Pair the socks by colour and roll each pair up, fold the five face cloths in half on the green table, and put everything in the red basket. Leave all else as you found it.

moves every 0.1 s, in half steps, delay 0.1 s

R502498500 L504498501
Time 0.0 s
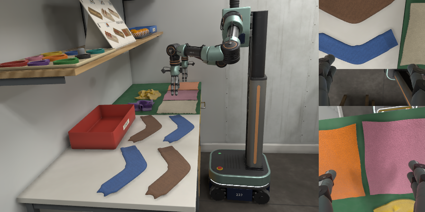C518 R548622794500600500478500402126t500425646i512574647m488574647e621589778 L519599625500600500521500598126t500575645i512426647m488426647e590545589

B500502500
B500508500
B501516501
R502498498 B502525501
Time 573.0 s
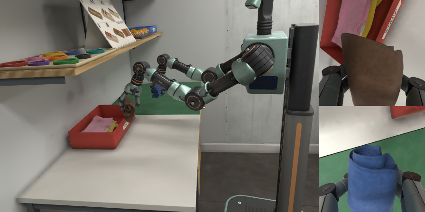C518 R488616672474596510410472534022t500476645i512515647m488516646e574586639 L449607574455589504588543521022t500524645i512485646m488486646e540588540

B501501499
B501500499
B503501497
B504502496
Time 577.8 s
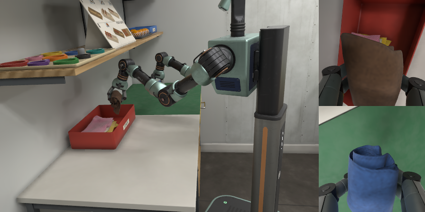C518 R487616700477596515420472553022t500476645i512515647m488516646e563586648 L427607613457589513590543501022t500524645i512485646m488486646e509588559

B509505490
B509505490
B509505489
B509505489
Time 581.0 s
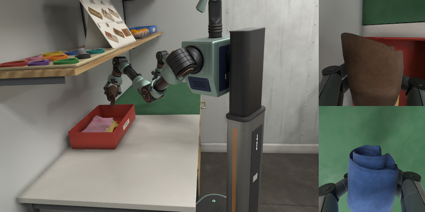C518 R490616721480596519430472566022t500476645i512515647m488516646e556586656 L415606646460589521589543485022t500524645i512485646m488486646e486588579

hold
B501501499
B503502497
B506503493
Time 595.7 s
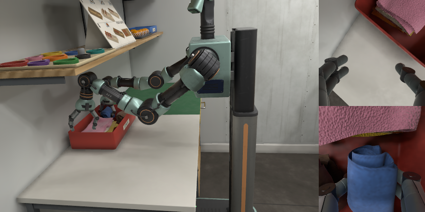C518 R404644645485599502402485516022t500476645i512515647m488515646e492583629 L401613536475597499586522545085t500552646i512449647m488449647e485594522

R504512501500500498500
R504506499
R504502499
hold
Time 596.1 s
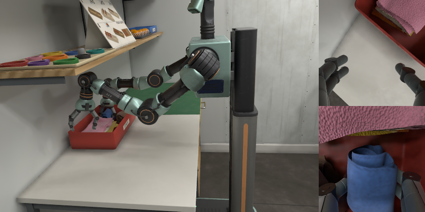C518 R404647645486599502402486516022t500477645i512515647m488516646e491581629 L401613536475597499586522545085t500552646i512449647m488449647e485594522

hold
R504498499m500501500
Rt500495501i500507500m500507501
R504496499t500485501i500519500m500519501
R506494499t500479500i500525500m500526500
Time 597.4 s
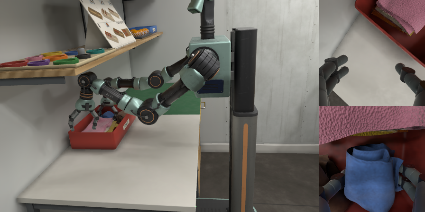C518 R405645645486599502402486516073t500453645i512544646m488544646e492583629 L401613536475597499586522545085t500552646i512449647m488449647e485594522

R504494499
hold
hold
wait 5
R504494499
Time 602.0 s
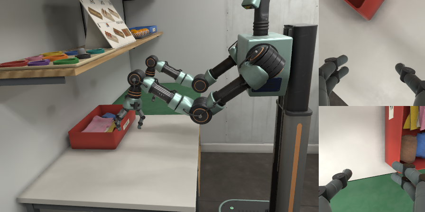C518 R474614639475597504404475516072t500455646i512544646m488544646e558592623 L460613528475597499586523545085t500552646i512449647m488449647e543594513

B488500500
hold
hold
hold
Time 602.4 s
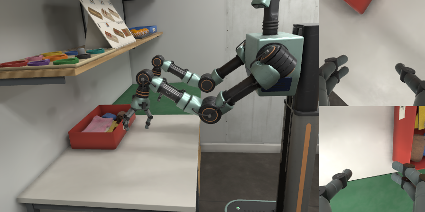C518 R481614638475597504404475516072t500455646i512544646m488544646e564592622 L467613527475597499586523545085t500552646i512449647m488449647e549594512

hold
hold
hold
hold
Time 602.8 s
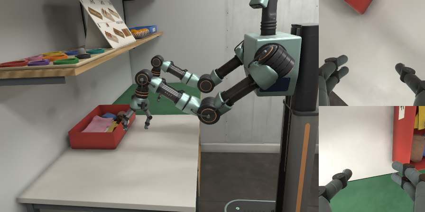C518 R480614638476597504404475516072t500455646i512544646m488544646e564592622 L466613527475597499586523545085t500552646i512449647m488449647e550594512

hold
hold
hold
hold
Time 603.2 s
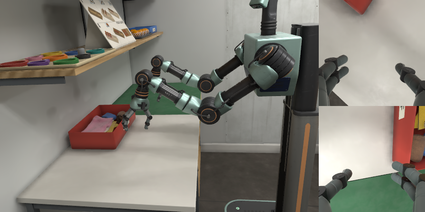C518 R480614638476597504404475516072t500455646i512544646m488544646e565592622 L466613527475597499586522545085t500552646i512449647m488449647e550594512

hold
hold
hold
hold
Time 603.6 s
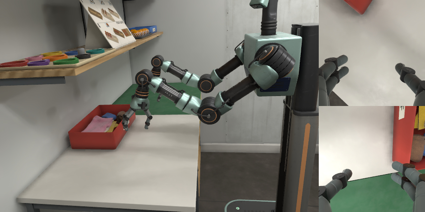C518 R480614638476597504404475516072t500455646i512544646m488544646e565592622 L466613527475597499586522545085t500552646i512449647m488449647e550594512

hold
hold
hold
hold
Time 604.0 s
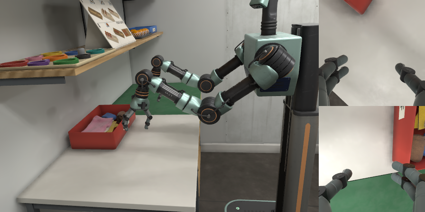C518 R480614638476597504404475516072t500455646i512544646m488544646e565592622 L466613527475597499586522545085t500552646i512449647m488449647e550594512

done
